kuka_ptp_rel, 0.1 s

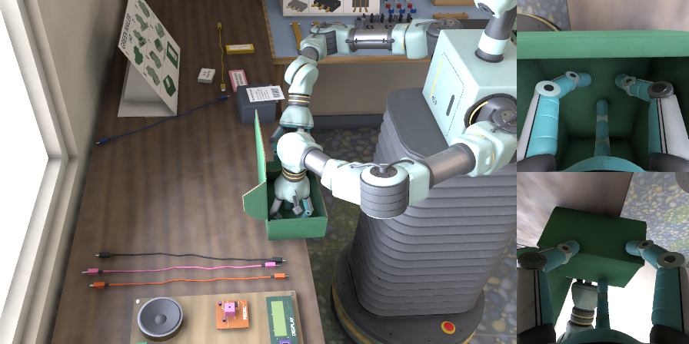R joints 71 33 -76 108 -118 71 74, 487 7 881, 11 61 -78, -93 33 13, 73, tips 0 -45 147, 38 22 147, -39 22 147. L joints 93 32 -108 97 -115 86 71, 510 158 818, 1 0 -100, 85 53 0, 42, tips 0 28 147, 25 -12 146, -25 -16 147. Torso joints 304. Base. Camera 692 1113 1892, -7 -72 -69, -100 7 3

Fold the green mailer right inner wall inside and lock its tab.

R: PTP_REL {A1 0.18, A2 -0.18, A3 -0.19, A4 -0.10, A5 -0.17, A6 0.22, A7 0.06}
R: GRIP(72.1)
R: SET_thumb({thumb_x 0.0, thumb_y 0.6, thumb_z -1.0})
L: GRIP(47.8)
L: SET_middle({middle_x 0.8, middle_y 0.6, middle_z 0.9})
